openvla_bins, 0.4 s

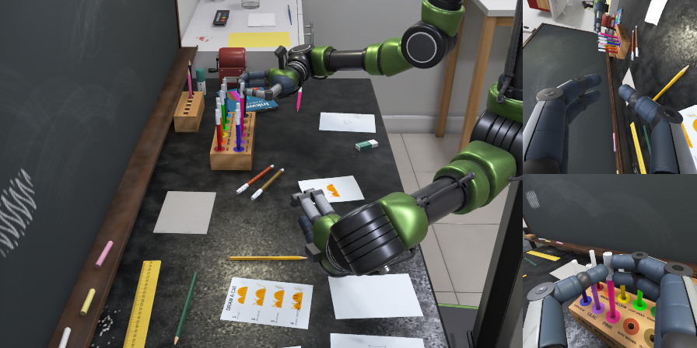R -47 -196 1379, -87 29 -40, -50 -47 73, 3, tips 0 -10 129, 12 10 130, -12 9 130. L 70 64 968, -33 -37 87, 13 89 43, 22, tips 0 20 146, 12 -19 147, -12 -18 146. Base. Camera 734, -2 -84 -54

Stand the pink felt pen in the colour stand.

137 127 131 121 117 145 0 128 128 128 128 128 128 128 128 128 128 128 128 128 128 128 44 128 128 128 128 128 128 128 128 128 128 128 128
